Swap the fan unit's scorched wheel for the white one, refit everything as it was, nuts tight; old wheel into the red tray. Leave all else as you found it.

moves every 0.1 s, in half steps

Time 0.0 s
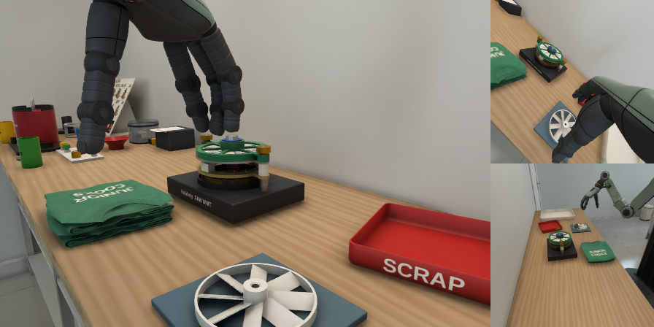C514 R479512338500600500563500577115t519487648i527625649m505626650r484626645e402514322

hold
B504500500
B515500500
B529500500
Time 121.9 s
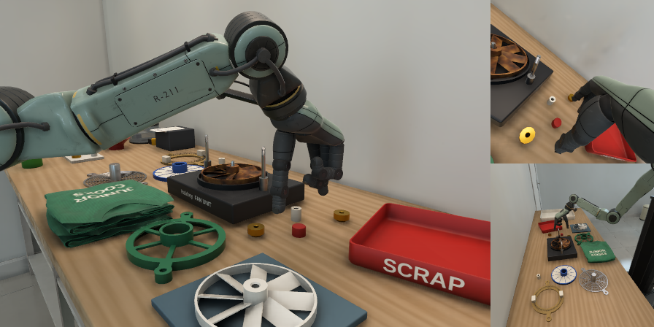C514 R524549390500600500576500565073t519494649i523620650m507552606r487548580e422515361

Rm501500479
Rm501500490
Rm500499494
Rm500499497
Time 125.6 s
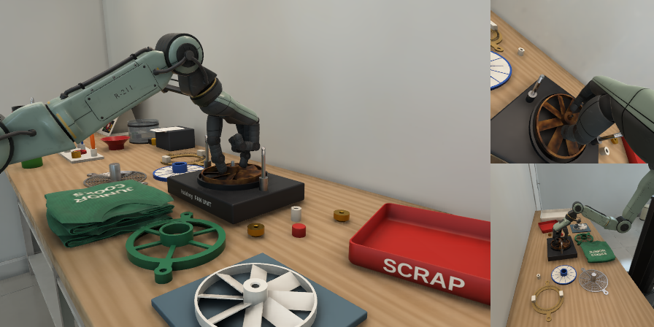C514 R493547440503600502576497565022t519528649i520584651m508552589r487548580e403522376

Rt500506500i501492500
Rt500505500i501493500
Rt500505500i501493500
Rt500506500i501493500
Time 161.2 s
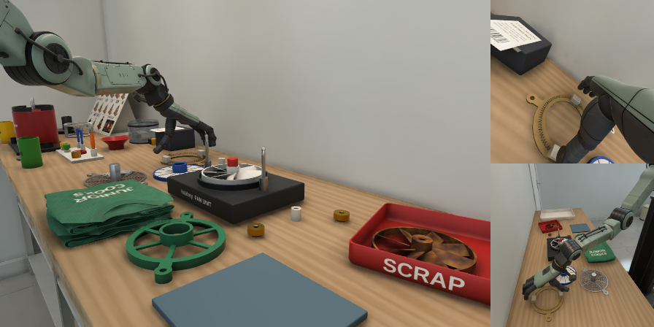C514 R449560535500600500576500565115t519461629i527649632m505650632r484650628e399490432

R500522500t500501501i500500501m500499501
R500514500i500500501m500500501
Rt500505503i500497501m500498501
Rt500500501i500500499m500500501
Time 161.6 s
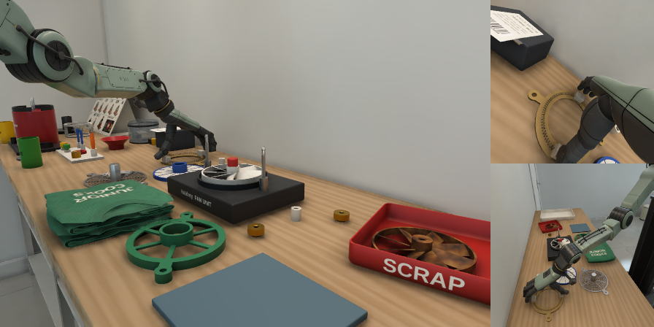C514 R449564535500600500576500565115t520463631i527648633m505649633r484650629e399490433

Ri500501499
Ri500503499m500501500
Rt500502504i500498503m500497503r500496503
Rt500507506i500493506m500493506r500493506
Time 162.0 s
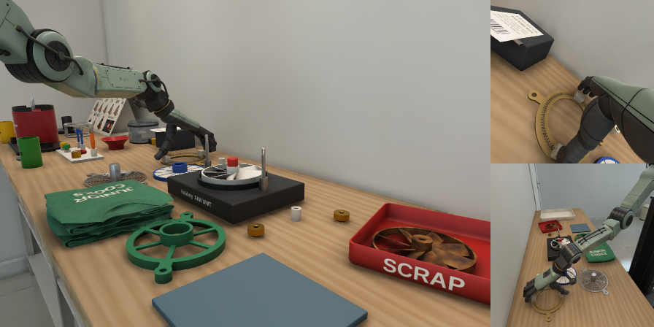C514 R449564535500600500576500565115t520464633i527649633m505649634r484649629e399490433

Rt500510507i500490508m500490508r500490508
Rt500507505i500489508m500489508r500489508
Rt500496497i500489507m500489507r500489508
Rt500497498i500497501m500499500r500496503
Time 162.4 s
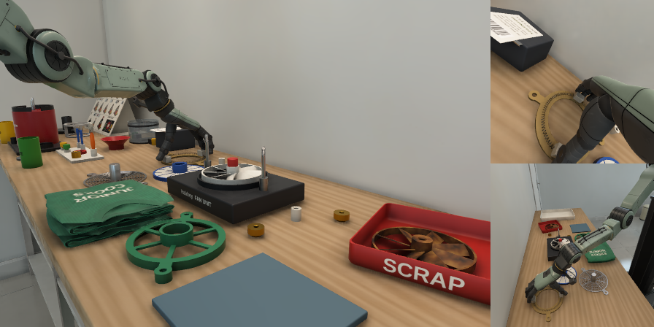C514 R449563535500600500576500565115t520468637i527639641m505638643r484636639e399490433

Rt500505502i500497500m500500498
Rt500516508i500497500m500501497
Ri500495501m500497500
Ri500492503m500494502r500499501
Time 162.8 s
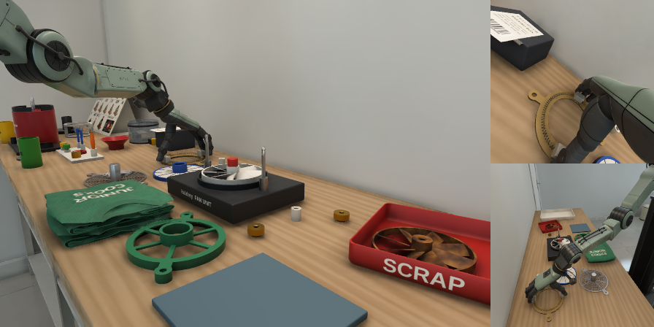C514 R449564535500600500576500565115t520472639i527639640m505639641r484635640e399490433

R503490500t500514505i500487506m500490504r500496503
R500474500t500515505m500490504r500495503
R500450500m500490504
R500426500t499514505i499486506
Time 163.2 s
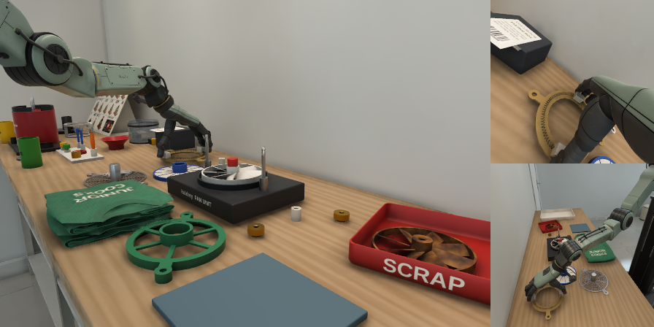C514 R449558535500600500576500565115t521474640i527639641m505638643r484631643e398491432

R500408500
R500398500
R503394492
R508394483t497513504i500486505
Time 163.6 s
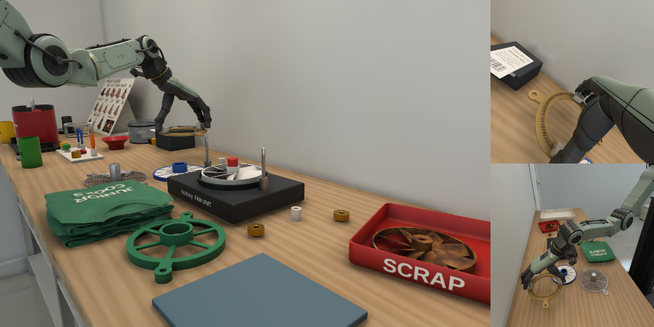C514 R449537534500600500576499565115t521474640i527639641m505638644r484630643e398492431

R518410461
R529432434
R538462413
R543482404
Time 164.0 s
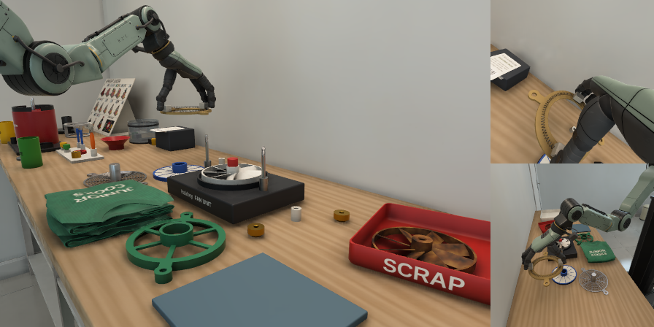C514 R455522521500600501576499565115t520474640i527639641m505638644r484630643e402497425

R545496401
R544500402
R542500401
R544500399
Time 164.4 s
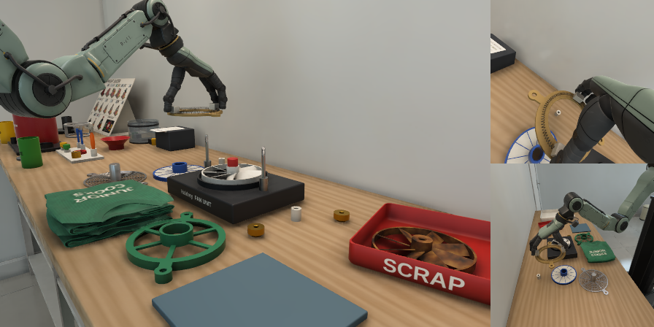C514 R465521499500600501576499565115t520474640i527639641m505638644r484630643e405506412

R544500399
R545500401
R545500401m501489502
R542500401
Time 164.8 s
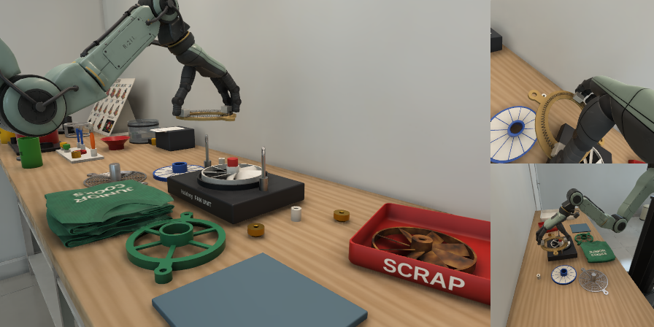C514 R476521478500600501576499565115t520474640i527639641m506638643r484630643e408512400

R542500401
R542498401
R542498401
R543500404t497511504
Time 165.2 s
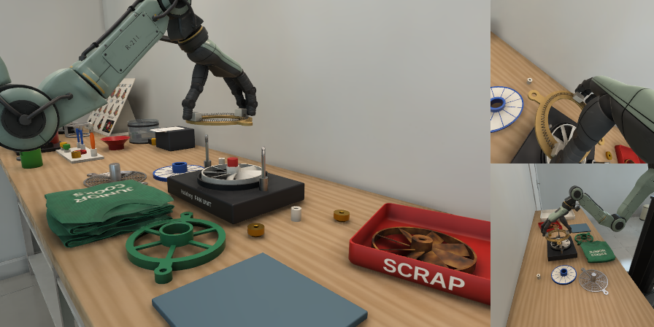C514 R486521456500600501576500565115t520474640i528639641m506638643r484630643e411515389

R537508417
R528520435
R517526460
R505526484
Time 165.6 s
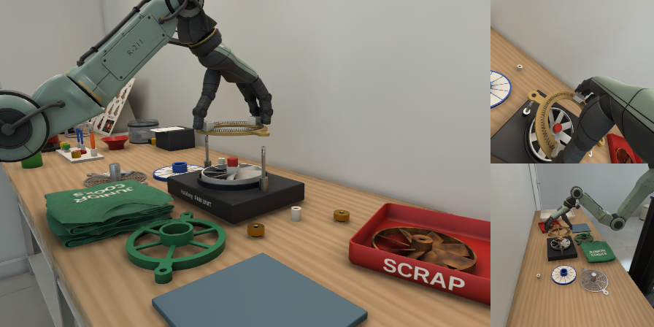C514 R493525441500600500576500565115t519473640i528639641m506638643r484630643e412517382

R500518497t500512504m500489503
hold
hold
R500500500
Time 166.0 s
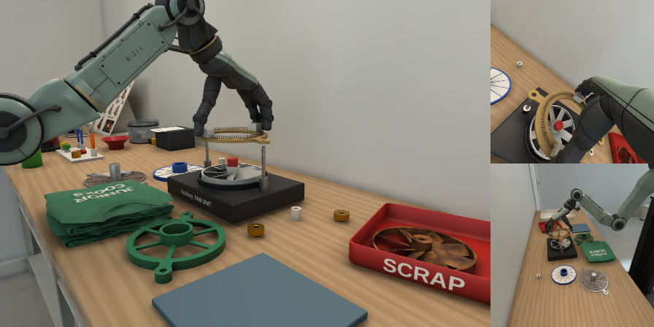C514 R493528441500600500576500565115t520473640i528639641m506638644r484630643e411518381

R500506500500502500500
R498512499
R498514499
R498514499501500498500
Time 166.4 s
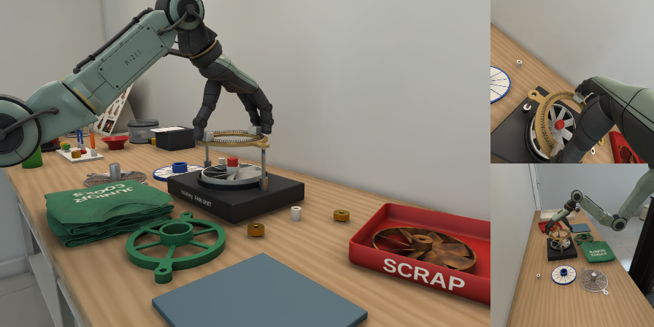C514 R493530441500600500577500564115t520473640i528639641m506638644r484630643e410518381

R500514500
R500512500
R500506500
hold
